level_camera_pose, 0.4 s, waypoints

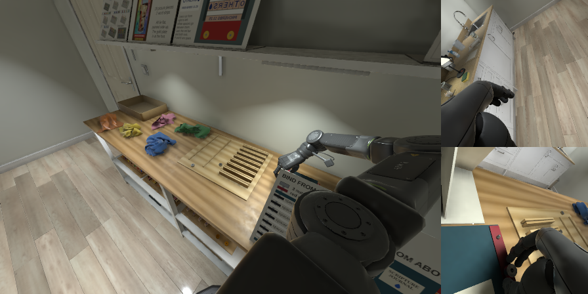R 306 555 463, -1 100 0, -99 0 -15, 23, tips 14 28 124, 24 66 126, 6 67 125, -9 40 62, -21 39 56. L -474 278 -138, 0 100 0, 96 0 -29, 96, tips 15 12 123, 21 -106 124, 4 -106 125, -13 -107 122, -28 -104 102. Base. Head -43 39. Camera 622, 0 62 78, 100 0 0
R576639366499600500401500485023t500500500i500500500m500500500r500500500l500500500 L381570216500600500596500471096t500500500i500500500m500500500r500500500l500500500 B500500500 E500500

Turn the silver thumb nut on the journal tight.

R576639366500600500421500439013t501504501i500493500m500496501r499500505l500500504 E501500
